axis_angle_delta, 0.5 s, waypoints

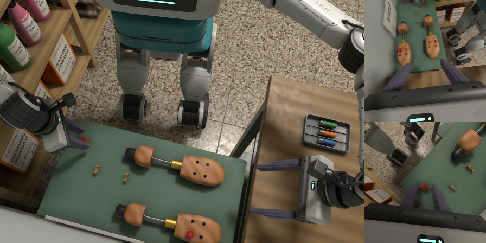R 426 -182 37, -12 23 -97, 89 46 0, 40. L 539 300 162, -8 -58 -81, -99 13 0, 94. Base. Camera 689 103 907, -37 0 -93, -10 99 4

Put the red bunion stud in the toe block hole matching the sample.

right position: 0.0 -0.1 -0.8; rotation: -0.92 0.35 0.18 0.2; gripper: 0.0
base: 0.0 0.0 0.0
